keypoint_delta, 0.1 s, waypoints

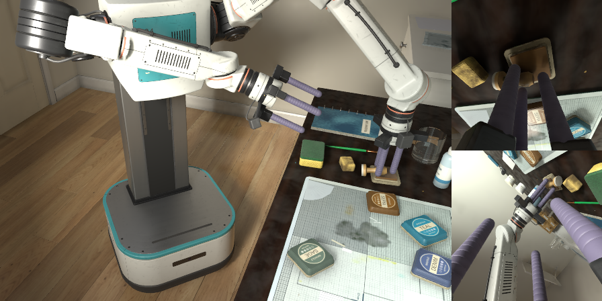R 219 468 876, 91 36 -19, -35 93 7, 98. L 433 632 869, 0 100 0, 96 0 -27, 34. Camera 665, 1 56 83, 100 -2 0

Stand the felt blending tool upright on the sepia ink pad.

R500499500501501502500501501 L500503501501501499501501500
